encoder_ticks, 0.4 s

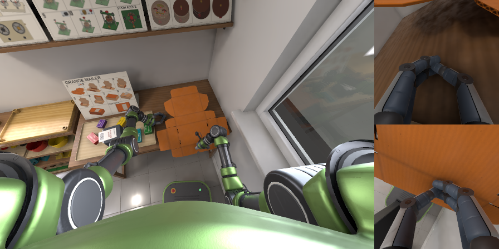R joints -5 -8 103 42 -104 55, 413 -94 818, 23 19 -96, 66 -75 1, 0, tips 0 2 142, 12 1 144, -12 2 145. L joints 14 31 40 43 -98 -39, 648 162 838, 46 -77 -44, -85 -23 -48, 0, tips 0 -3 141, 12 -2 144, -12 -2 144. Torso joints 676. Base. Head -2 60. Camera 100 -1 1665, 50 -2 -87, -3 -100 0
1988,1954,3220,2526,860,2675,0,0,2,142,12,1,144,-12,2,145,2205,2403,2507,2532,933,1604,0,0,-3,141,12,-2,144,-12,-2,144,676,0,0,2048,2026,2730

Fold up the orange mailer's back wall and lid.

1987,1957,3221,2527,857,2679,0,0,14,134,12,-10,139,-12,-10,139,2133,2404,2495,2565,991,1668,0,0,-20,130,12,14,136,-12,14,136,676,0,0,2048,2024,2728
